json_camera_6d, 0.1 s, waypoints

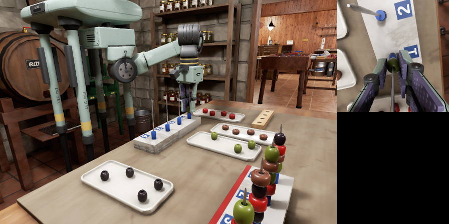R 77 -19 762, 3 96 29, -66 -20 73, 17. Base. Camera 291, -3 -96 -29
{"arm": {"position": [0.077, -0.019, 0.762], "rotation": [-0.754, 0.217, -0.621, -0.656, -0.198, 0.728], "gripper": 0.017}, "base": [0.000, 0.000, 0.000]}

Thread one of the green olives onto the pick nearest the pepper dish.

{"arm": {"position": [0.077, -0.019, 0.762], "rotation": [-0.757, 0.216, -0.616, -0.652, -0.198, 0.732], "gripper": 0.028}, "base": [-0.001, 0.000, 0.000]}
